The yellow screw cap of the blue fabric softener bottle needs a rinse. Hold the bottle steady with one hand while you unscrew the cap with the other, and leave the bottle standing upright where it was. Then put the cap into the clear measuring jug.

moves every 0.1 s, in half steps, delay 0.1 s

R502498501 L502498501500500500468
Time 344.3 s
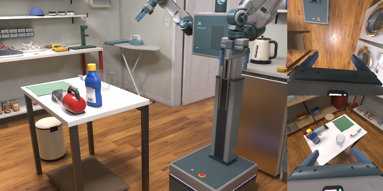C518 R486519728432573496488495599110e539485819 L598564553500600500562500422110e665451574

R494504501 L506500499499502502500
R483512501 L509502497498504503500
R464526500503500499500 L515504496494510506500
R443540498504500498500 L520508492491516506500
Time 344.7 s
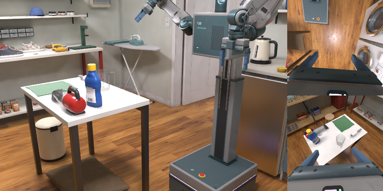C518 R485520728432573496488495599110e537487819 L599564553499600499561500421108e666452574

R428552495 L521510490489520509500
R422560494503502499500 L522512488488522511500
R425562490 L519512489488524511500
R428558488498504503500e405660458 L518512491488524511500
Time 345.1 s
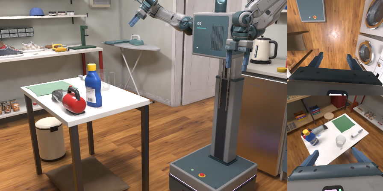C518 R473528727433574497488494599110e521504817 L602566551494600494553498415078e677458570

R433554484497504505500e426646460 L516512494488526511500
R434554480494504506500e438646456 L513512494489526512500
R432554476493504507500e446648444 L508512496489526512500
R432552472490506508500e449666429 L506512494489526512500
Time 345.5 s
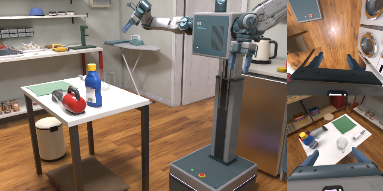C518 R462537724432573497490496599110e508527811 L604568550486598489540496409078e690469566

R431552463486508510500e452678410 L503512495489526509500
R428552457485510512500 L502512494489526509500
R425550450484510513500 L501512496489526509500
R426548445484512513500 L499512497489526509500
